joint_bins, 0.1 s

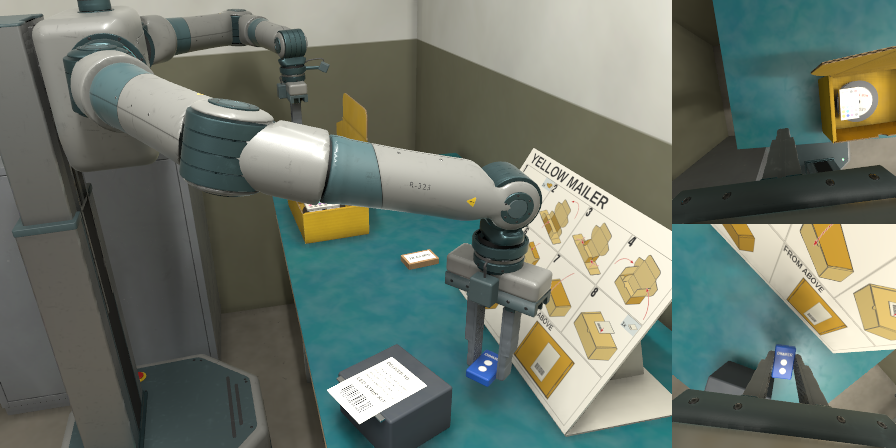R joints 87 70 -103 64 96 -75 -40, 574 -699 74, 0 0 -100, 55 -83 0, 35. L joints 88 51 -92 128 86 -88 77, 476 229 144, 0 0 -100, 1 -100 0, 0. Torso joints 717. Base. Camera 232 -1268 612, 20 88 -44, 97 -24 -5

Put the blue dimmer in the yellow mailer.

128 129 128 128 128 128 128 48 128 128 128 128 128 128 128 0 128 128 128 128
